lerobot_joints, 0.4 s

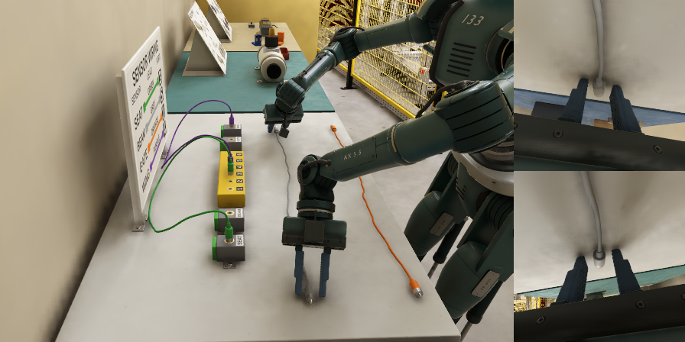R joints 65 43 -91 92 40 -102 -46, 485 -344 16, 14 -65 -74, 98 18 2, 33. L joints 87 47 -123 93 54 -85 -41, 477 411 16, 11 66 -75, -99 16 0, 30. Torso joints 448. Base. Camera 590 1045 568, -3 -89 -45, -100 3 0
{"right_j1.pos": 65.2, "right_j2.pos": 42.5, "right_j3.pos": -90.7, "right_j4.pos": 92.1, "right_j5.pos": 39.5, "right_j6.pos": -102.1, "right_j7.pos": -46.3, "right_grip.pos": 30, "left_j1.pos": 87.5, "left_j2.pos": 46.7, "left_j3.pos": -123.0, "left_j4.pos": 92.6, "left_j5.pos": 54.5, "left_j6.pos": -85.1, "left_j7.pos": -40.5, "left_grip.pos": 27, "t1.pos": 447.9, "forward.pos": 0.0, "left.pos": 0.0, "turn_left.pos": 0.0}

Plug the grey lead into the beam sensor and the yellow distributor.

{"right_j1.pos": 64.9, "right_j2.pos": 42.4, "right_j3.pos": -90.7, "right_j4.pos": 91.7, "right_j5.pos": 39.6, "right_j6.pos": -101.2, "right_j7.pos": -46.2, "right_grip.pos": 0, "left_j1.pos": 87.3, "left_j2.pos": 46.4, "left_j3.pos": -123.0, "left_j4.pos": 92.1, "left_j5.pos": 54.6, "left_j6.pos": -84.7, "left_j7.pos": -40.7, "left_grip.pos": 0, "t1.pos": 447.3, "forward.pos": -0.2, "left.pos": 0.0, "turn_left.pos": 0.0}
